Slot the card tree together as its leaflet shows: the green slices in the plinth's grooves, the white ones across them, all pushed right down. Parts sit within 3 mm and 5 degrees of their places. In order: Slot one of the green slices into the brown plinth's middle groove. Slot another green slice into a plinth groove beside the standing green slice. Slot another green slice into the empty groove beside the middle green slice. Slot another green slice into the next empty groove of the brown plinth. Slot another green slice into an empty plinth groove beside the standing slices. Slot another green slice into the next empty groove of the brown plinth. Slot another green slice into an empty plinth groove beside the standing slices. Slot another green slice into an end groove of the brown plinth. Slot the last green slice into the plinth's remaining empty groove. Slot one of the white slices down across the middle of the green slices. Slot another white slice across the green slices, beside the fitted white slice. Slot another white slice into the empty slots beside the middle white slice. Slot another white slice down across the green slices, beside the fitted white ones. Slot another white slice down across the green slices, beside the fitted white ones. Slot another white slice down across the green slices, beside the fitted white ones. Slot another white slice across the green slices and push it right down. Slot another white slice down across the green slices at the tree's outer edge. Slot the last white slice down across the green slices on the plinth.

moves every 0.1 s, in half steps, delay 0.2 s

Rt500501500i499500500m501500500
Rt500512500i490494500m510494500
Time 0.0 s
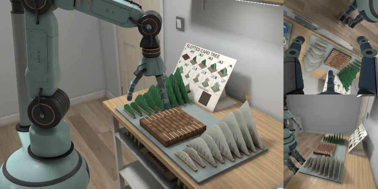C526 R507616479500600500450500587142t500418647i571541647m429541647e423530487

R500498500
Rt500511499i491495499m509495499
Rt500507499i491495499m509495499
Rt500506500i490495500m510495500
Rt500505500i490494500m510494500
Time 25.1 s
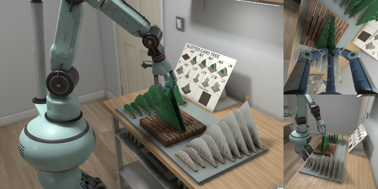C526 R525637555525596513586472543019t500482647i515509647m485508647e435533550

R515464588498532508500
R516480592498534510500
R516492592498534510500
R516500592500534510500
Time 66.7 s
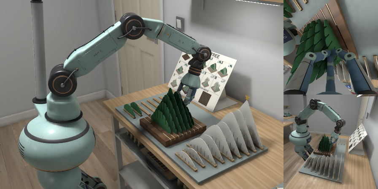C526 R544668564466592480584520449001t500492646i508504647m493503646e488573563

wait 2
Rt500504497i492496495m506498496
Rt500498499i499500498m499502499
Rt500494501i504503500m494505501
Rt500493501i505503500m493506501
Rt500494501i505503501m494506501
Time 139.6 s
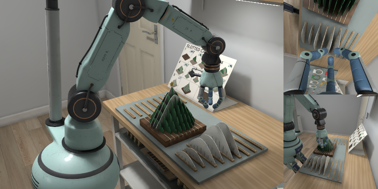C526 R568650515501600501592499540020t500482647i515509647m485509646e494545503

R514538485500488500500
R506520493
hold
R500500502
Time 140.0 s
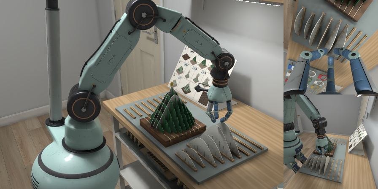C526 R572660510500600500586500550020t500482647i515509647m485509646e500549502

hold
hold
hold
R500514500
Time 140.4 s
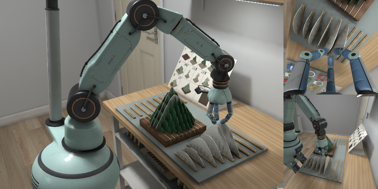C526 R572660510501600500586500550020t500482647i515509647m485509646e500549502

R500530500500498502500t500505500i496497500m504498500
R500534500
R500528502t500505500i496497500m504498500
R500516502t500505500i495497500m504497500
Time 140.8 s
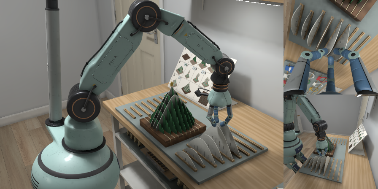C526 R572665510500600500586500551014t500486647i513507647m487508646e503552503

Rt500505500i495498500m504497500
Rt500505500i495497500m504497500
Rt500500499i495497500m504497500
Rt500503499i498498499m502499499
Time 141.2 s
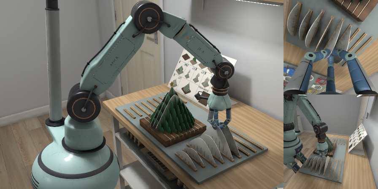C526 R572667511500600500586500551005t500490647i508506647m490506647e504552503

Rt500506497i494496496m505497497
Rt500511495i491494493m508495494
R498498500i490493493m510493494
R498484500t500510495m509493494
R500466500500496500500i491492494
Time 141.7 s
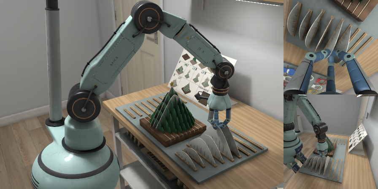C526 R572668511500600500586500551001t500491647i506505646m493505646e504552503

R498446501500486500500
R491434504500476500500
R484430509498470501500
R477432511498466501500
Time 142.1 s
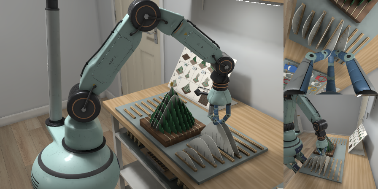C526 R572659511500600500582500557000t500491647i505504646m494504645e498548502

R475440513500464502500i493492494m506493495
R475444513500464502500
R476448517500466502500
R475452519498466501500
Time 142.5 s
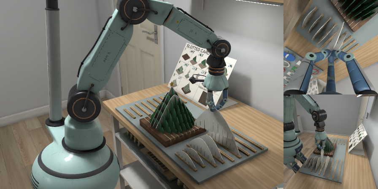C526 R567645513499600499565501576000t500491647i505504646m494504645e489542502

R475456519498464501500t500510495i494492495m506493496
R475458521500464502500
R474458525500466500500
R474460525500466500500
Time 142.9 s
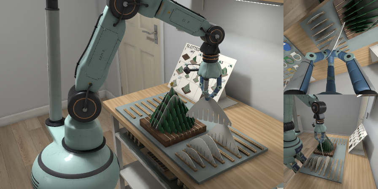C526 R561634517499600497542503591000t500491647i505504646m494504645e482538502

R473462527498464501500
R473464529498464501500i495491496m505493496
R472466533500466500500
R469468536500466500500
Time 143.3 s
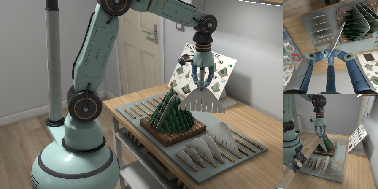C526 R555625523500600496516504599000t500491647i505504646m494504645e475536502

R467472537498466500500
R466478539498464501500
R463488545500464502500
R461496546500466500500
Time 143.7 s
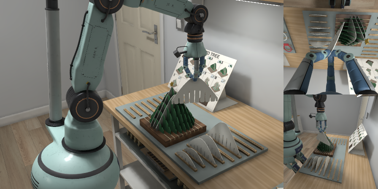C526 R548619531502600495490505599000t500491647i505504646m494504645e469534502

R459506546500468500500t500511494i496491495m504492496
R461518542500470500500
R467528536500474500500
R476530525500478500500
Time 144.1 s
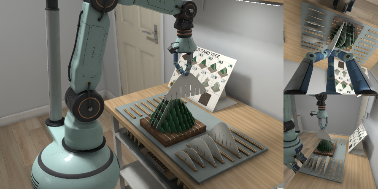C526 R540619541503600495465506593000t500491647i505504646m494504645e466533502

R484532517500482500500
R492530508500488500500
R497518503t500512494i497491496m503493497
hold
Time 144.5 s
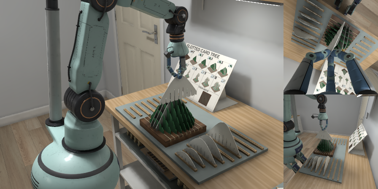C526 R535626546504600494450507587000t500491647i505504646m494504645e466533503

hold
hold
R498506501500498500500
R495514503500496500500
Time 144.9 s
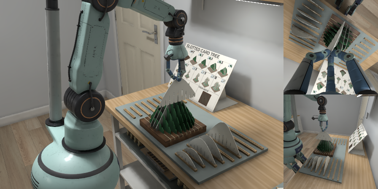C526 R535627546504600495449507586000t500491647i505504646m494504645e466533503

R497520503
R500524502
R500536500
R500548500
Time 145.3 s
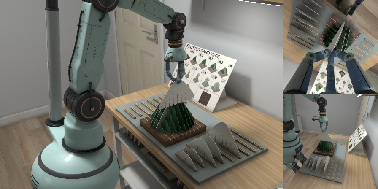C526 R534631547504600495448507585000t500491647i505504646m494504645e467533504

R498554500
R498554500
R500540502
R500526502
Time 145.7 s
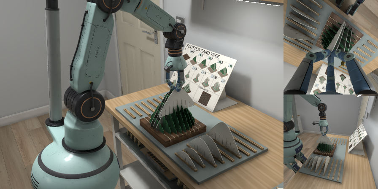C526 R534642546504600495448507585000t500491647i505504646m494504645e471535507

R498514500
hold
hold
hold
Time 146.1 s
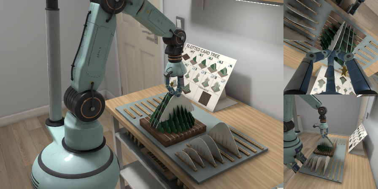C526 R534646547504600495448507585000t500491647i505504646m494504645e472536508

R502504499507500504500
R504512499515500507500
R503516497518500512500
R502518499520500513500
R502516499517500508500
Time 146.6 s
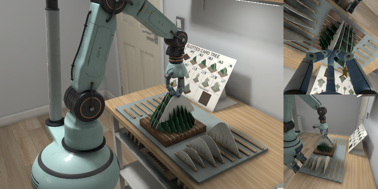C526 R534648547500600502448499585000t500491647i505504646m494504645e474536507

R500512498511500505500t500510495i497495498m503495498
R500506500t500503498i499498499m501498499
Rt500499500i501500500m499500500
Rt500496500i503501500m497501500
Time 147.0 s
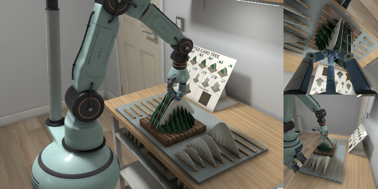C526 R534651546494599512448487585000t500491647i505504646m494504646e476537507

Rt500495500i505502500m495502500
Rt500495499i507503500m493503500
Rm495502500
Rt500499500
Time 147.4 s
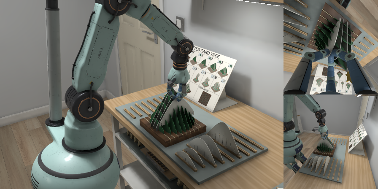C526 R534651547494599512448487585008t500486647i508506646m491506646e476537507

hold
hold
R503510495508500508500m500500501
R507520487517502516500
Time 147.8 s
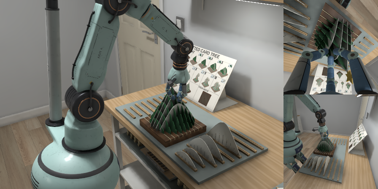C526 R534651547494599512448487585015t500484647i513508646m487507646e476537507

R509524486521502517500
R507522487522502513500
R504520493
R501514496504500501500
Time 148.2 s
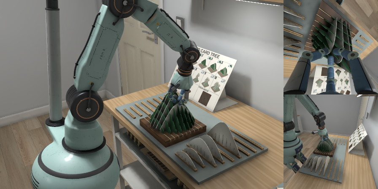C526 R536655544484595526452469582015t500484647i513508646m487507647e483540506

R500508500
R498502500
R498490500
R500474500500502500500t500498500i502501501m498501500
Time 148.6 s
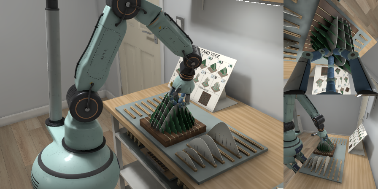C526 R536657544483595528452467581015t500484647i513508646m487508647e485540506

R507458497498512500500
R514450491494522499500i502501500
R524450483492528498500i501500500
R534456479495534497500
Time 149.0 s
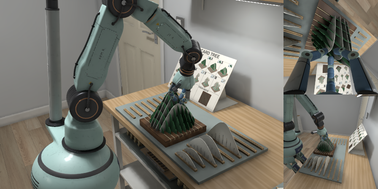C526 R537649543486595527459469586019t500483647i515509647m485509647e480538504

R536466476495536497500
R539472474492534498500
R539480474492534500500
R541486475492536500500
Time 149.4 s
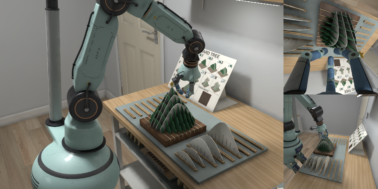C526 R545641538495597525482474595019t500482647i515509647m485509647e476536502

R538492476492536498500
R538496476492534498500
R536500476492534500500
R538504476492536500500
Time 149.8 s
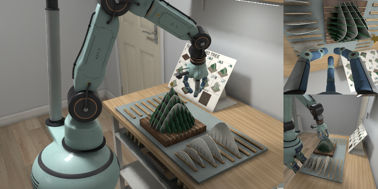C526 R554639532501598520508480598019t500482647i515509647m485509647e479537502

R538508476492536500500
R538510476491536502500
R536514478493534503500
R536516478493534503500
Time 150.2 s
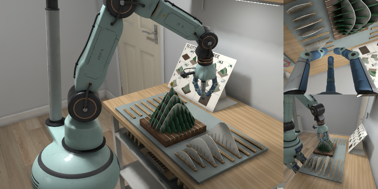C526 R563640526505599513535486593019t500482647i515509647m485509647e484539502

R536520478493536503500
R536524479493534503500
R536528479493534504500
R536530479493534504500
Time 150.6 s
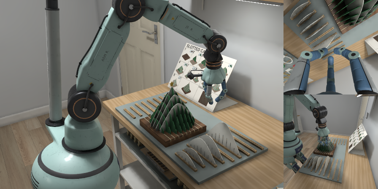C526 R571644521505600507558491581019t500482647i515509647m485509647e491543503

R533536481495534503500
R531540482495532503500
R525540487495528503500
R519540490497524503500
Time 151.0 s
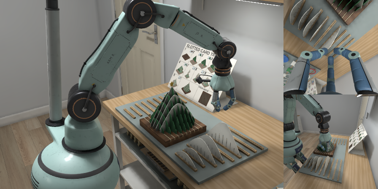C526 R578652517503600502577497564019t500482647i515509647m485509647e500549504

R512536494497518503500
R507530497498512501500
R502518499500508500500
hold
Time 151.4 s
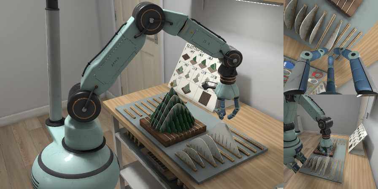C526 R581660515500600500586500552019t500482647i515509647m485509647e506555504

R498500500500500500500
hold
R500502502
R500514502
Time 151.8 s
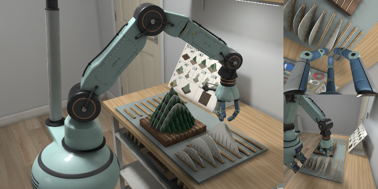C526 R581661515500600500586500551019t500482647i515509647m485509647e506555504

R500528500t500506500i495497500m505497500
R500532500
R500526500t500506500
R498514500t500506500i495497500m505497500
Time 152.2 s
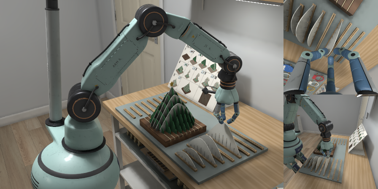C526 R581665515500600500586500551013t500486647i512507647m488507647e508556505

Rt500506500i495497500m505497500
R500500500t500502500i495497500m505497500
Rt500500499i494496499m500499499
Rt500506497i495496497m505496497
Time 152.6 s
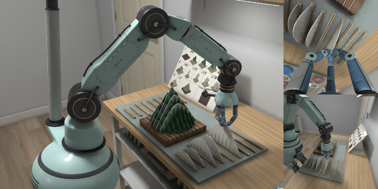C526 R581667515500600500586500551004t500490648i508506648m492506648e509557505

R500502500t500510495i493495494m508494494
Rt500513494i491493493m512493493
R500498500i491493493
R500484500m510492494
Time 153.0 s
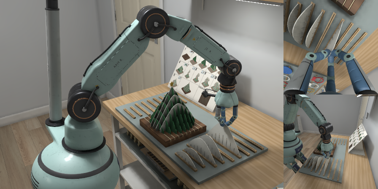C526 R581667515500600500586500551001t500491647i506505647m493505646e509557505

R498466501500502500500t500510495i491492494m509492494
R490446510500510500500
R477428519500518500500i490493493m510493493
R462420532500526502500
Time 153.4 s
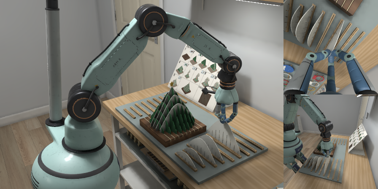C526 R580661516500600500588500548000t500492647i506505647m494505646e505554505

R452422540500532502500
R451428544500534502500
R451432544499534504500
R451434544499536504500
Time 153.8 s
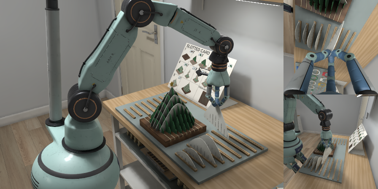C526 R570644524500600500596500527000t500492647i506505646m494505646e494545506

R454438541500536502500
R456438539501536502500
R459436536501536502500
R462436532501536502500
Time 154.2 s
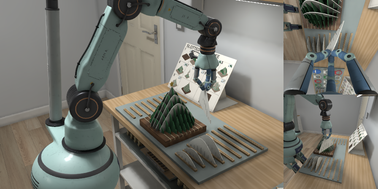C526 R560629534498600500600502500000t500492647i506505646m494505646e483540506

R464434533501536502500
R464436533501536504500
R464438533501534504500
R459440536501534502500
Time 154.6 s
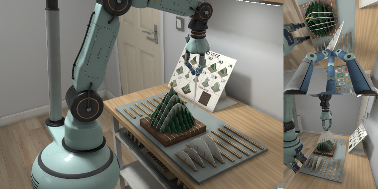C526 R551615541497600501596503473000t500492647i506505646m494505646e476536505

R454448541501536502500
R448458546501536502500
R444468549501534502500
R438486554501534502500
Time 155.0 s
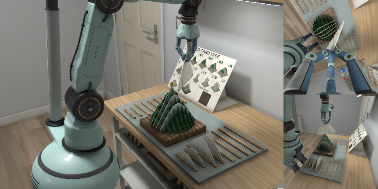C526 R541604550497600503585504448000t500492647i506505646m494505646e469534504

R436508553501536502500
R444540547501534502500
R454566539501534502500
R472578524501530502500
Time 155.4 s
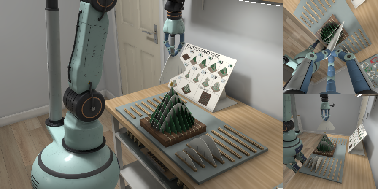C526 R528606561497600505569506428000t500492647i506505646m494505646e464533503

R485574513504524501500
R492560506504518501500
R496546501502512500500
R500534500500508500500
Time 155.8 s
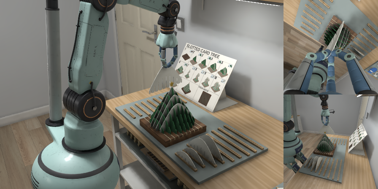C526 R524621565497600507554508416000t500492647i506505646m494505646e465533505

R500526500500506500500
R500514500
hold
hold
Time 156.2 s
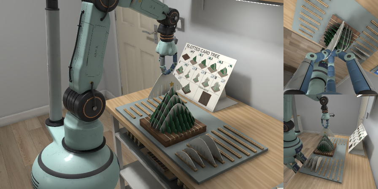C526 R524627565497600507550508414000t500492647i506505646m494505646e466533506

R503506495
R504514491
R504518493
R500522498m509493494
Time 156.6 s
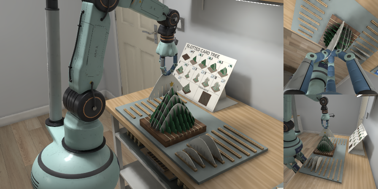C526 R524628564497600507550508414000t500492647i506505646m494505646e466533506

R500534502
R500548502
R500556502
R500554502
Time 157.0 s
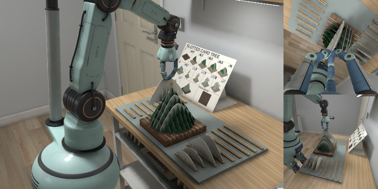C526 R524636564497600507550508414000t500492647i506505646m494505646e469535508

R498542501
R498528500
R500514500
R500504500
